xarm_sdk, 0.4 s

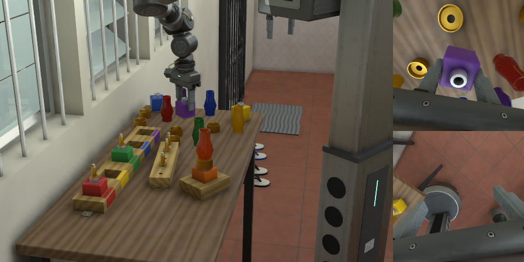R 516 -367 1057, 0 0 -100, 0 -100 0, 110. L 495 131 886, 0 0 -100, 100 -2 0, 49. Base. Camera -908 1288 1511, 70 -61 -37, -65 -76 -1
right.set_servo_cartesian([515.6, -367.4, 1056.9, -179.9, 0.1, 0.0])
right.set_gripper_position(850)
left.set_servo_cartesian([494.5, 130.9, 886.0, 179.8, 0.2, 89.0])
left.set_gripper_position(379)
base.move(0.0, 0.0, 0.0)

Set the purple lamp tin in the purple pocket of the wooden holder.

right.set_servo_cartesian([515.2, -366.8, 1057.3, -180.0, 0.0, 0.0])
left.set_servo_cartesian([492.2, 213.4, 909.9, 179.9, 0.1, 106.9])
left.set_gripper_position(318)
